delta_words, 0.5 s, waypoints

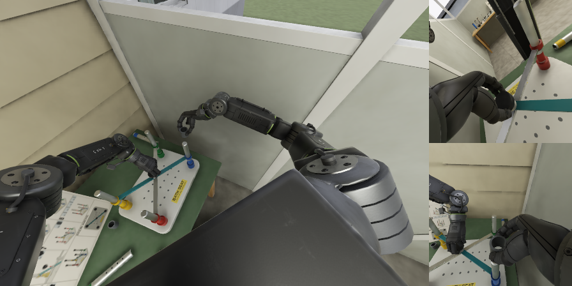R -132 471 386, -43 78 -45, -72 0 69, 27, tips 12 17 104, 20 55 105, 5 57 105, -8 36 47, -18 35 43. L -295 642 266, 0 100 -1, -94 0 34, 32, tips 11 -16 104, 21 -61 105, 5 -60 105, -9 -35 47, -18 -35 43. Base. Camera 834, 0 82 57, 100 0 0

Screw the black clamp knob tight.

R right 0 tipaway 0 close 15t502515497i499494498m500493498r500500500l501499501 L left 1 cw 1 open 4t500503500i500498500m500498500r500500500l500500500 B500500500
